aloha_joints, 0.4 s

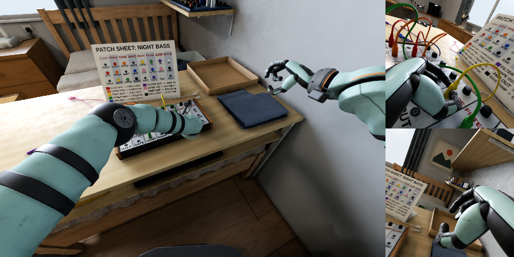R joints 35 70 -1 122 76 -54 62, 545 -240 1097, 44 52 -73, 83 5 55, 13, tips 14 22 91, 14 57 91, 5 37 62. L joints 104 8 -128 55 -152 101 -3, 686 95 868, 91 10 -41, 11 -99 1, 1, tips 15 -29 90, 16 -48 92, 5 -38 53. Torso joints 200. Base. Head -3 38. Camera 173 -6 1319, 67 -4 -74, -5 -100 1
[1.818, 0.134, -2.226, 0.968, -2.646, 1.754, -0.059, 0.02, 0.015, -0.029, 0.090, 0.016, -0.048, 0.092, 0.005, -0.038, 0.053, 0.611, 1.224, -0.017, 2.134, 1.333, -0.949, 1.082, 0.16, 0.014, 0.022, 0.091, 0.014, 0.057, 0.091, 0.005, 0.037, 0.062, 0.200, 0.000, 0.000, 0.000, -0.047, 0.655]

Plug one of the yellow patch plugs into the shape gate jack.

[1.826, 0.135, -2.230, 0.996, -2.648, 1.769, -0.046, 0.00, 0.016, -0.038, 0.086, 0.018, -0.038, 0.086, 0.005, -0.038, 0.053, 0.612, 1.225, -0.018, 2.135, 1.333, -0.949, 1.083, 0.16, 0.014, 0.022, 0.090, 0.014, 0.057, 0.091, 0.005, 0.037, 0.062, 0.200, 0.000, 0.000, 0.000, -0.045, 0.655]
